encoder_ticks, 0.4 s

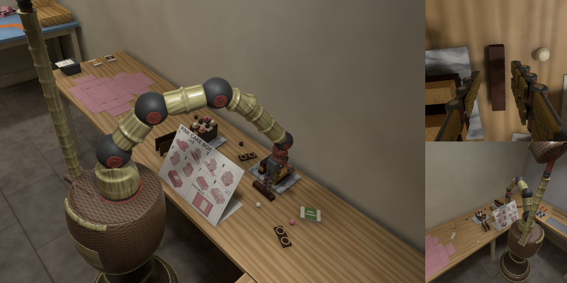R joints 42 40 29 66 0 45 -115, 545 -462 86, -1 0 -100, -96 29 1, 44. Torso joints 312. Base. Camera -511 -721 1222, 66 38 -65, 54 -84 7
2525,2507,2375,2803,2046,2554,743,44,312,0,0,2048

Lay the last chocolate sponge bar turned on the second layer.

2519,2507,2381,2808,2046,2544,751,44,312,0,0,2048
